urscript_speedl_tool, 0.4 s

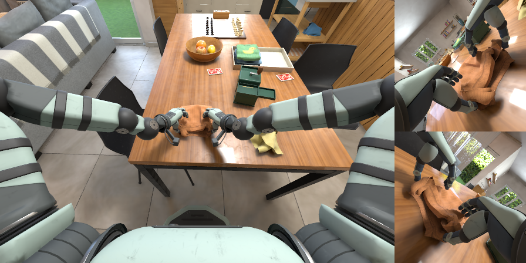R 51 481 375, -22 94 27, -43 -34 84, 63, tips 13 1 104, 17 77 105, 3 77 105, -10 76 103. L -66 482 378, 21 94 27, -41 34 -85, 63, tips 12 -1 104, 18 -77 105, 3 -77 105, -10 -76 102. Base. Head 0 55. Camera 1278, 0 82 57, 100 0 0

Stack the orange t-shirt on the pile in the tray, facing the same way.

speedl(in_tool([0.001, 0.001, -0.006, 0.09, 0.00, 0.01]), a=5) # right
rq_move(58) # right
set_thumb([0.000, 0.003, 0.000]) # right
set_index([0.000, 0.000, 0.000]) # right
set_middle([0.000, 0.000, 0.000]) # right
set_ring([0.000, 0.000, 0.000]) # right
speedl(in_tool([0.001, -0.001, -0.008, -0.09, 0.01, -0.01]), a=5) # left
rq_move(58) # left
set_thumb([0.000, -0.003, 0.000]) # left
set_index([0.000, 0.000, 0.000]) # left
set_middle([0.000, 0.003, 0.000]) # left
set_ring([0.000, 0.000, 0.000]) # left
set_base([0.000, 0.000, 0.000])
set_head([0.00, 0.00])
